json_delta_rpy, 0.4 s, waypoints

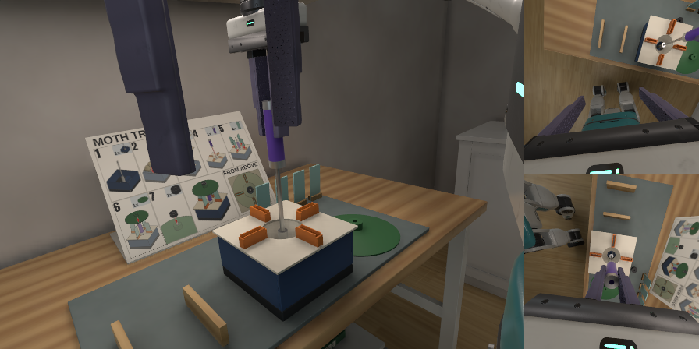R 419 -276 281, 1 -1 -100, 94 -35 1, 26. L 301 -34 329, 0 0 -100, 0 -100 0, 128. Camera 169 149 364, 52 -80 -30, -85 -52 -10

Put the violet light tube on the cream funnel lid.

{"right": {"position": {"x": 1.2, "y": -1.2, "z": -79.6}, "rotation": {"roll": 0.5, "pitch": 0.4, "yaw": 0.0}, "grip": 0.11}, "left": {"position": {"x": 2.3, "y": -1.2, "z": -0.4}, "rotation": {"roll": 0.1, "pitch": 0.2, "yaw": 0.0}}}
